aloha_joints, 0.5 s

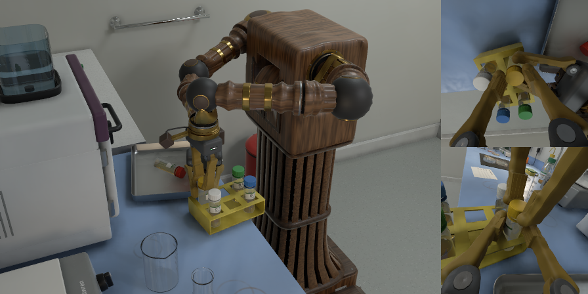R joints 78 -17 87 62 11 13 69, 490 359 63, 38 91 -18, 92 -38 0, 25. L joints 125 55 60 90 -72 -88 -143, 493 365 99, 1 0 -100, 13 -99 0, 26. Torso joints 336. Camera 833 1235 763, -34 -78 -53, -92 40 1
[2.179, 0.962, 1.044, 1.573, -1.252, -1.537, -2.488, 0.26, 1.354, -0.294, 1.518, 1.085, 0.191, 0.231, 1.202, 0.25, 0.336]

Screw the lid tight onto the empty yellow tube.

[2.177, 0.964, 1.045, 1.574, -1.247, -1.538, -2.505, 0.01, 1.365, -0.296, 1.505, 1.069, 0.204, 0.198, 1.203, 0.44, 0.336]
